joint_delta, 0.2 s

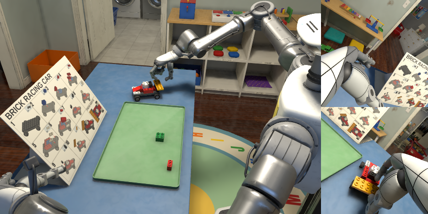R joints 95 72 -103 113 79 -25 31, 683 -201 843, 6 11 -99, 77 63 12, 22, tips 15 24 122, 17 77 123, 7 47 80, -11 43 71. L joints 9 61 44 85 -94 84 -127, 537 578 995, 47 -79 -40, -77 -59 26, 104, tips 9 10 133, 25 -112 135, 6 -113 135, -11 -113 131. Torso joints 521. Camera 88 778 1459, 43 -71 -56, -85 -53 2

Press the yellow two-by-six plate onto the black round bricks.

R568506484538444417551499t500501500m500500500r500500500
